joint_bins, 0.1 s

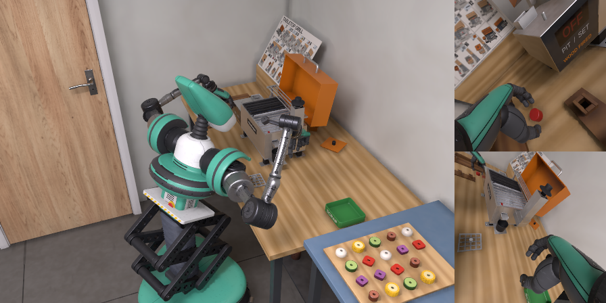R joints 103 119 -25 121 131 -95 2, 307 -367 272, 0 0 -100, 94 33 0, 38, tips 15 20 124, 24 73 125, 6 73 125, -10 40 66, -21 39 60. L joints 89 71 -54 87 96 -69 -24, 626 377 31, 0 0 -100, -82 58 -1, 46, tips 15 -16 124, 24 -77 126, 6 -78 125, -10 -40 66, -22 -39 59. Torso joints 77. Base. Camera -807 -1211 1265, 55 60 -58, 72 -69 -4

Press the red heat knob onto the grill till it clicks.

128 128 128 128 128 128 128 102 128 128 128 128 128 128 128 128 128 128 128 128 128 128 128 127 128 128 128 128 129 128 123 128 128 128 128 128 128 128 128 128 128 128 128 128 128 128 128 128 128 128
